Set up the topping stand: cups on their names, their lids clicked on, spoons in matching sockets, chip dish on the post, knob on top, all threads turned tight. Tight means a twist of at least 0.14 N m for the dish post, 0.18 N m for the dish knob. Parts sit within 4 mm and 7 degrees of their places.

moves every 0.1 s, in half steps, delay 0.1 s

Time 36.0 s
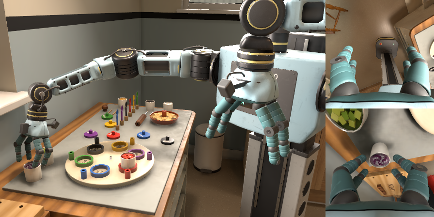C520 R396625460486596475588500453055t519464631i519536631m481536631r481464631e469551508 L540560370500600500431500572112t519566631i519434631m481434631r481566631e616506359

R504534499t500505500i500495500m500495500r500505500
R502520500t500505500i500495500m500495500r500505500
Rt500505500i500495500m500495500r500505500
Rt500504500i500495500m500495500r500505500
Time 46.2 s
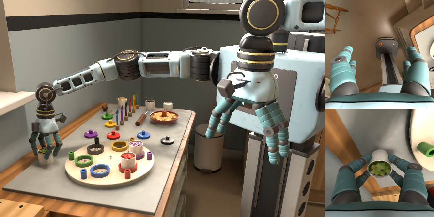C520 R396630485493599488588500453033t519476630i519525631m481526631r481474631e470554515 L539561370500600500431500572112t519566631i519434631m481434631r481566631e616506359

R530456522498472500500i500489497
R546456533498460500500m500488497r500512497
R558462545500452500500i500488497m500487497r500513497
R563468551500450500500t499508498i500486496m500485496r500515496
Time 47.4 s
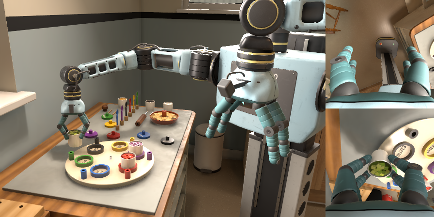C520 R421617497502599486598501521033t519476630i519525631m481526631r481475631e485551543 L540560370500600500431500572112t519566631i519434631m481434631r481566631e615506359

R545482428500448498500
R541490427500448498500
R539502427500448498500
R533514440500454500500
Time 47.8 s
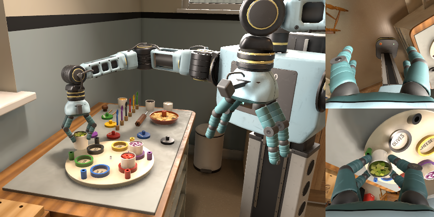C520 R429614486506599488588500548033t519476630i519525631m481526631r481475631e484551541 L540561370500600500431500572112t519566631i519434631m481434631r481566631e615506359

R522522458500466500500
R513522480500480500500
R507516491
hold
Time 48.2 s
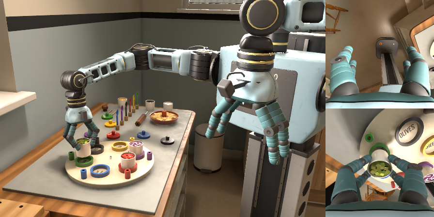C520 R433618478509599490575500566033t519476630i519525631m481526631r481475631e481551537 L540561370500600500431500572112t519566631i519434631m481434631r481566631e615506359

hold
hold
hold
R500502502
R500508502
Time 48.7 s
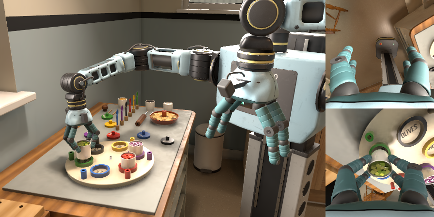C520 R433619477509599490574500567033t519476630i519525631m481526631r481475631e481551537 L540560370500600500431500572112t519566631i519434631m481434631r481566631e615506359

R500512502
R502516500
R502520500
R502524500
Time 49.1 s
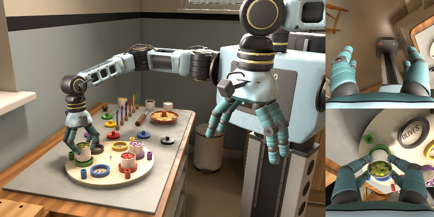C520 R433621478509599490574500567033t519476630i519525631m481526631r481475631e480551537 L540560370500600500431500572112t519566631i519434631m481434631r481566631e615506359

R502522502
R502518502
R504510501
hold
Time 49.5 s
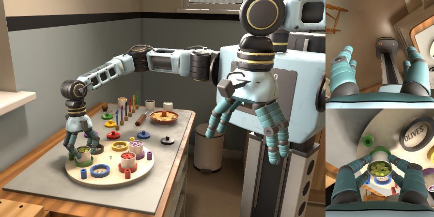C520 R433625478509599490574500567033t519476630i519525631m481526631r481475631e480551536 L540561370500600500431500572112t519566631i519434631m481434631r481566631e615506359

hold
R502500500
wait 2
R502500500500498500500t500505499i500492498m500492498r500508498
Rt500499500i500499500m500499500r500499500
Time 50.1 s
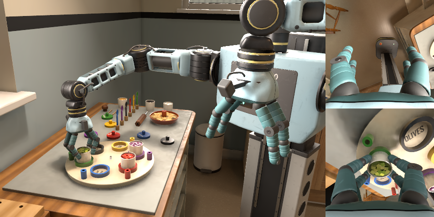C520 R433625478509599490574500567033t519476630i519525631m481526631r481475631e480552536 L540560370500600500431500572112t519566631i519434631m481434631r481566631e615506359

Rt500498500i500502500m500502500r500498500
R502498500500498502500t500496500i500504500m500504500r500496500
R502486500t500492500i500508500m500508500r500493500
R502468500t500491500i500509500m500509500r500492500
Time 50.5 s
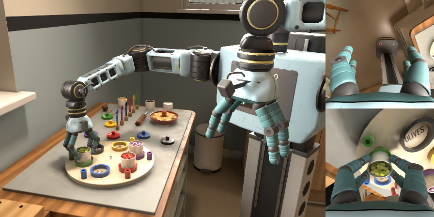C520 R433625478509599490573500568039t519473630i519528631m481529631r481472631e480552536 L540561370500600500431500572112t519566631i519434631m481434631r481566631e615506359

R504440499t499494500i500506500m500505500r500495500
R504420499i500502500
R504410499m500499500
R502414502
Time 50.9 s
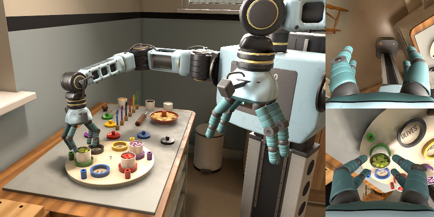C520 R433616478508599490573501568052t518466630i519534631m481535631r481466631e481551537 L540560370500600500431500572112t519566631i519434631m481434631r481566631e615506359

R504430501500500498500
R504446499
R504468499
hold
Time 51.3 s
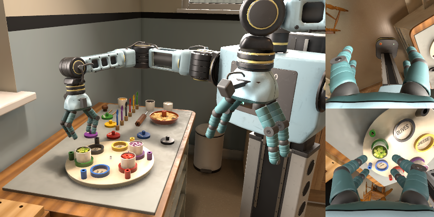C520 R433605478509599490573501568052t518466630i519534631m481534631r481466631e482549538 L540560370500600500431500572112t519566631i519434631m481434631r481566631e615506359

hold
R502496500
hold
hold
B497498497
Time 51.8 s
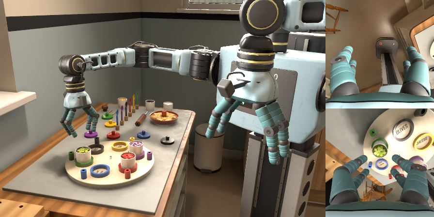C520 R433604478509599490573500568052t518466630i519534631m481534631r481466631e481549538 L540560370500600500431500572112t519566631i519434631m481434631r481566631e615506359

B489492489
B478483478
B467475467
B459469459
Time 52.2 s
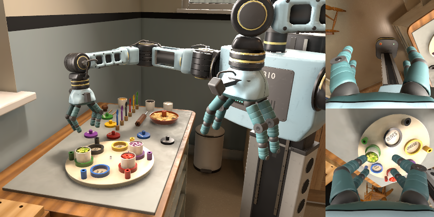C520 R435604491508599490576500565052t518466630i519534631m481534631r481466631e485549548 L537561379500600501434500575112t519566631i519434631m481434631r481566631e613506364

B454465454
B452464453
B454466454
B459470459
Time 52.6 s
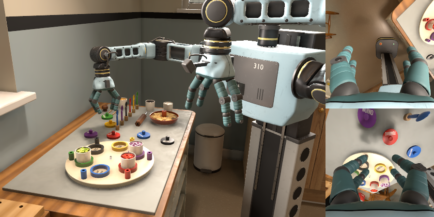C520 R444604539507599488585500553052t518466630i519534631m481534631r481466631e501549585 L530560414500600500445501584112t519566631i519434631m481434631r481566631e604506385

B467476467
B478483477
B489491488
hold
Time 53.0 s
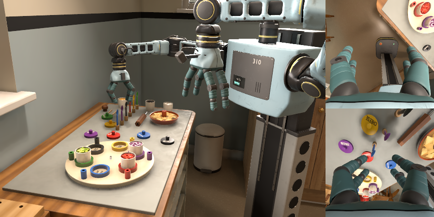C520 R455604568506599487589501546052t518466630i519534631m481534631r481466631e517549611 L529560436500600499453501588112t519566631i519434631m481434631r481566631e599506402

hold
hold
hold
hold
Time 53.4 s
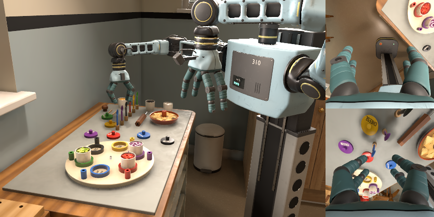C520 R454604566506599488589500546052t518466630i519534631m481534631r481466631e518549612 L528561434501600500453500588112t519566631i519434631m481434631r481566631e598506403

hold
hold
hold
R503488501t500494500i500506500m500506500r500494500
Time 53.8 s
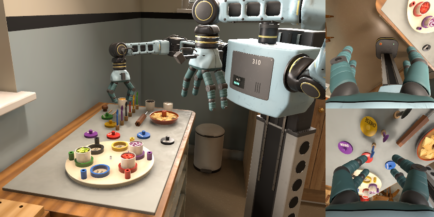C520 R455604567506599488589500546052t518466630i519534631m481534631r481466631e518549612 L528560435500600500453500588112t519566631i519434631m481434631r481566631e598506403

R507478510
R517472532501496502500
R528474555503494501500
R539482583505492502500
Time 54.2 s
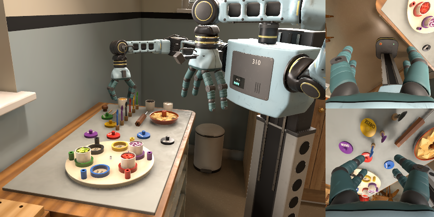C520 R456601570506599488589501546063t518461630i519539631m481539631r481461631e519549613 L528561435500600500453500588112t519566631i519434631m481434631r481566631e598506403

R548488603505490502500
R553494619505488502500
R557498628505488502500
R559500632506488504500
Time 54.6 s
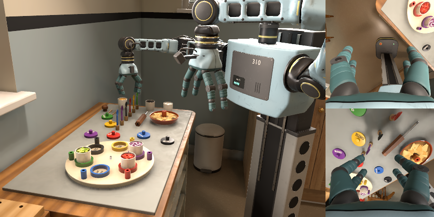C520 R463599587505599491586501551063t518460630i519540631m481540631r481461631e530550619 L528560435500600500453500588112t519566631i519434631m481434631r481566631e598506403

R561502632508488503500e585518527
R561502632508488503500
R561504633508486503500
R560512633507486501500
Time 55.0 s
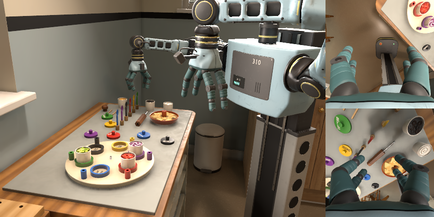C520 R472600609503600494582501557063t518460630i519540631m481540631r481461631e544553625 L528560435500600500453500588112t519566631i519434631m481434631r481566631e598506403

R558522630506488504500
R552544617506488504500e557512504
R546564600506488504500
R535578572506490504500
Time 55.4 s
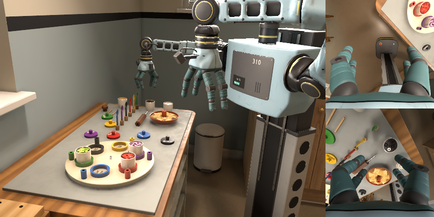C520 R481605629501600497578501563063t518460630i519540631m481540631r481461631e555554626 L528560435500600500453500588112t519566631i519434631m481434631r481566631e598506403

R524580546505492502500
R513566523505494502500
R507548510
R503528503
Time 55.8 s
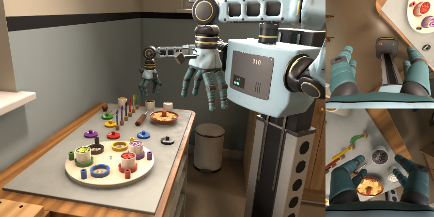C520 R484617637501600499575500567063t518460630i519540631m481540631r481461631e559555626 L528560435500600500453500588112t519566631i519434631m481434631r481566631e598506403

R504516500
hold
hold
hold
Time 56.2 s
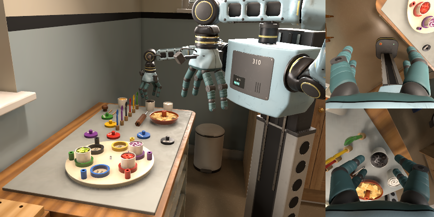C520 R484620637500600500574500567063t518460630i519540631m481540631r481461631e559556626 L528560435500600500453500588112t519566631i519434631m481434631r481566631e598506403

R502498499
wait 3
R501512497t500506500i500495500m500495500r500505500
R503526497498498501500e497512499
R503540497i500495500m500495500r500505500
R504546498t500505500i500495500m500495500r500505500
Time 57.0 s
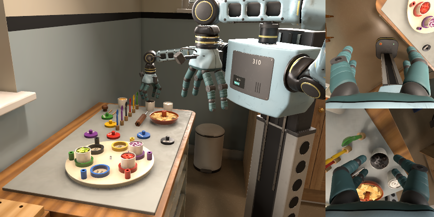C520 R484623637500600500574500567055t518465630i519536631m481536631r481464631e559556626 L528561435500600500453500588112t519566631i519434631m481434631r481566631e598506403

R502542499t500505500i500495500m500495500r500505500
R502534499i500495500m500495500r500505500
Rt500504500i500495500m500495500r500505500
Rt500504500i500495500m500495500r500505500
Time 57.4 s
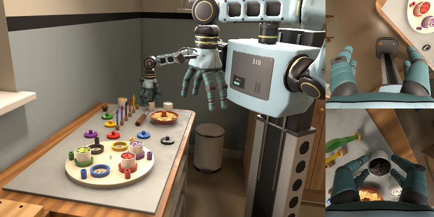C520 R484629637500600499574500567045t518470630i519531631m481531631r481469631e558557626 L528560435500600500453500588112t519566631i519434631m481434631r481566631e598506403

Rt500504500i500495500m500495500r500505500
Rt500504500i500495500m500495500r500505500
Rt500504500i500495500m500499500r500505500
Rt500499501i500499500r500501500
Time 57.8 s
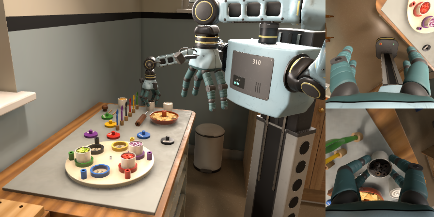C520 R484630637500600499574500567037t518474631i519527631m481528631r481473631e558557626 L528560435500600500453500588112t519566631i519434631m481434631r481566631e598506403

Rt500503499i500493498m500493498r500507498
Rt500507498i500487496m500486496r500513496
R504494498t500511497i500483495m500482495r500517495
R504482498
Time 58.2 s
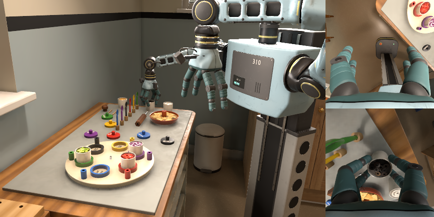C520 R484630637500600499574500567034t518475630i519525631m481526630r481474631e558557626 L528560435500600500453500588112t519566631i519434631m481434631r481566631e598506403

R502466490t500509498
R502450475501502502500
R501442449e513498500
R502446420500504500500e509498500
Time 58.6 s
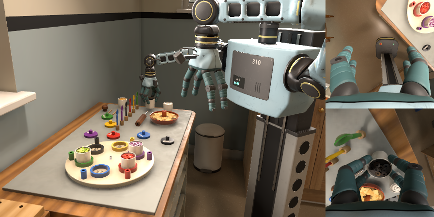C520 R484625635500600500574501567033t518476630i519525631m481526630r481474631e559556626 L528560435500600500453500588112t519566631i519434631m481434631r481566631e598506403

R501456392500504500500e504500500
R500470372499504498500e491502500
R500480361500504500500
R500486357499506498500
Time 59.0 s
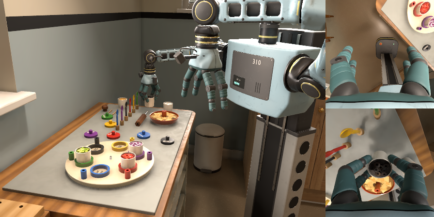C520 R484618618499600500576500565033t518476630i519525631m481526630r481474631e560556626 L528560435500600500453500588112t519566631i519434631m481434631r481566631e598506403

R496490354
R494490353497506499500e441496496
R489492353e425498491
R486490355498504501500
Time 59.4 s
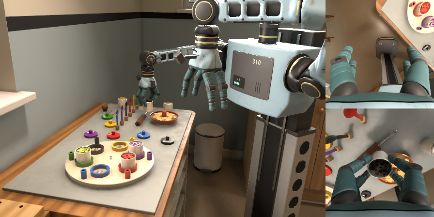C520 R482617595500600501578500563033t518476630i519525631m481526630r481474631e553555626 L528561435500600500453500588112t519566631i519434631m481434631r481566631e598506403

R479490355498504501500
R476490357498504501500
R469492358498506501500
R463492358
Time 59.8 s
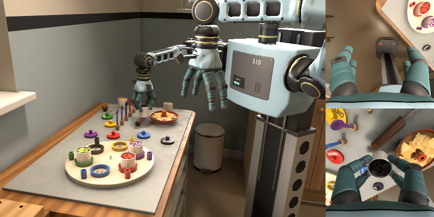C520 R479616572500600501579500561033t518476630i519525631m481526630r481474631e538554623 L528561435500600500453500588112t519566631i519434631m481434631r481566631e598506403

R458492361498506501500
R451490362
R442490366498504501500
R437490368498504501500e396476394
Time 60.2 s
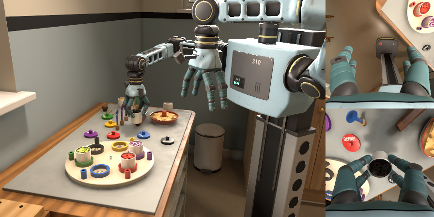C520 R471615550500600501581500559033t518476630i519525631m481526630r481474631e518550613 L528561435500600500453500588112t519566631i519434631m481434631r481566631e598506403

R430490372498506501500
R423490377
R418490379498506501500
R417490382
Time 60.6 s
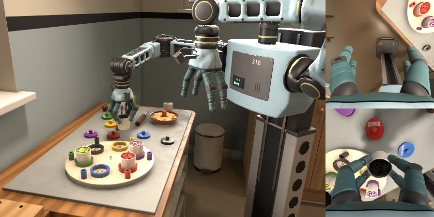C520 R459614529501600500582499557033t518476630i519525631m481526630r481474631e502547595 L528561435500600500453500588112t519566631i519434631m481434631r481566631e598506403

R418492384499504503500
R418496386499504503500
R426506398499504503500
R437516412499504503500
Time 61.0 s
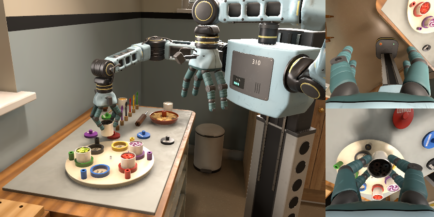C520 R445613511501600501584499555033t518476630i519525631m481526630r481474631e493547573 L528561435500600500453500588112t519566631i519434631m481434631r481566631e598506403

R455524435
R473526460
R486522480
R495516494 L503498503
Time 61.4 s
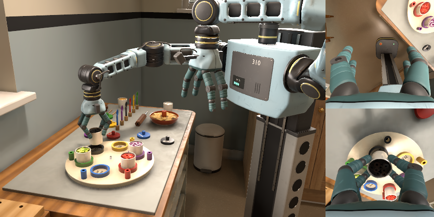C520 R438617501501600501584499554033t518476630i519525631m481526630r481474631e491550555 L528561435500600500453500588112t519566631i519434631m481434631r481566631e598506403

hold
hold
hold
hold
hold
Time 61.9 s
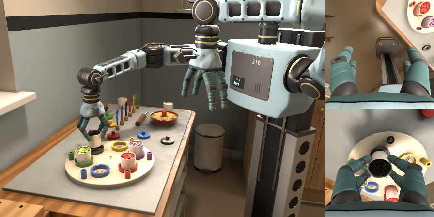C520 R437619500500600500584500554033t518476630i519525631m481526630r481474631e491551554 L528560435500600500453500588112t519566631i519434631m481434631r481566631e598506403

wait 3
R503498503
hold
hold
R503498501
hold
hold
R504502500
R505506502
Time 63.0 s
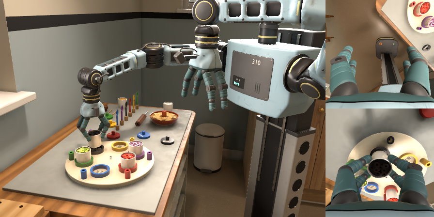C520 R437619500500600500584500554033t518476630i519525631m481526630r481474631e491551554 L528560435500600500453500588112t519566631i519434631m481434631r481566631e598506403

R505512502
R503514503
R503518501i501485496m501485496r501517495
R503522501
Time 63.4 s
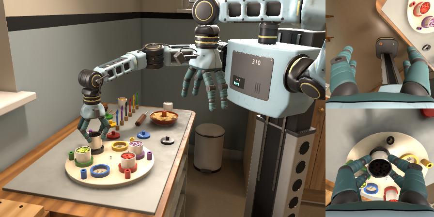C520 R438621501500600500584500553033t518476630i519525631m481526630r481474631e491552554 L528560435500600500453500588112t519566631i519434631m481434631r481566631e598506403

R503520501
R503516501
R503510501
hold
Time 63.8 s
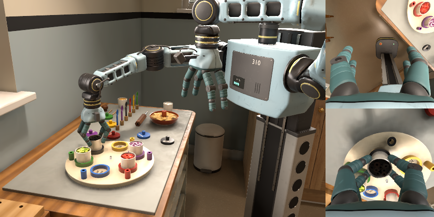C520 R438624501500600500584500554033t518476630i519525631m481526630r481474631e491554553 L528560435500600500453500588112t519566631i519434631m481434631r481566631e598506403

hold
hold
Rt500505499i500492498m500492499r500508498
R503498501500498500500t500501500i500499500m500501500r500499500
Rt500498500i500502500m500502500r500498500
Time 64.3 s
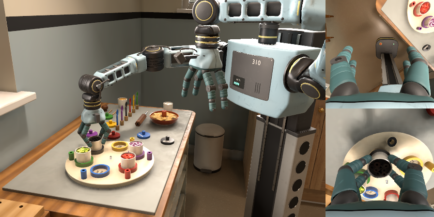C520 R438625501500600500584500554033t518476630i519525631m481526631r481474631e491554553 L529560435500600500453500588112t519566631i519434631m481434631r481566631e598506403

R503496501t500496500i500504500m500504500r500496500
R503488501t500489500i500511500m500510500r500490500
R503474501t500484500i500516500m500515500r500486500
R503450501t500488500i500512500m500511500r500489500
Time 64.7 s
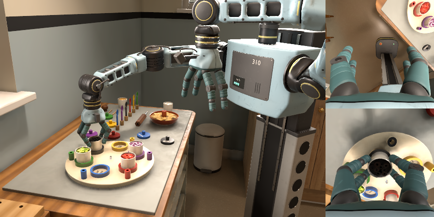C520 R438625501500600500584500554042t519471631i519529631m481530631r481470631e491554553 L528560435500600500453500588112t519566631i519434631m481434631r481566631e598506403

R502432508500504500500t500494500i500506500m500506500r500494500
R495428537497516499500m500501500
R487438572497528497500
R479458607495540498500
